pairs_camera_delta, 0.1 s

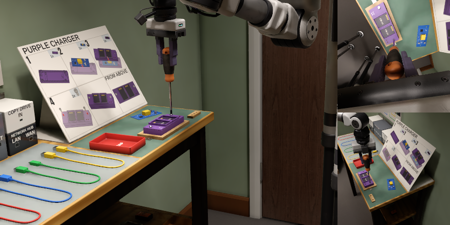R -4 -150 1633, 5 95 30, -76 -16 63, 33. Camera 518, -5 -96 -29

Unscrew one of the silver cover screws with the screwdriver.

position x=+0 y=+3 z=+1 rotation rx=+0.0 ry=+0.2 rz=+0.2 grip=-10
